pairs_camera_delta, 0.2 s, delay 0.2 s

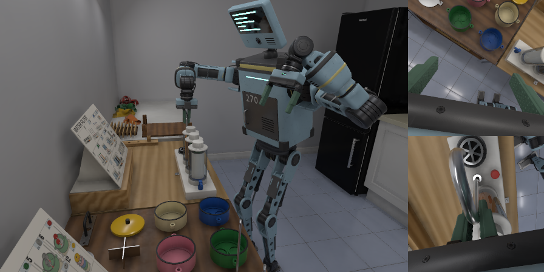R -95 -82 1426, -3 94 33, 98 -4 20, 11. L 245 -104 904, -39 92 8, -53 -30 79, 110. Base. Camera 654, 1 -94 -33

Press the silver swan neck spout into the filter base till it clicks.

R: position x=+2 y=+15 z=+3 rotation rx=+0.0 ry=-0.3 rz=-0.2 grip=-11 | L: position x=+0 y=+0 z=+1 | base forward=+0 left=+0 turn_left=+0.0
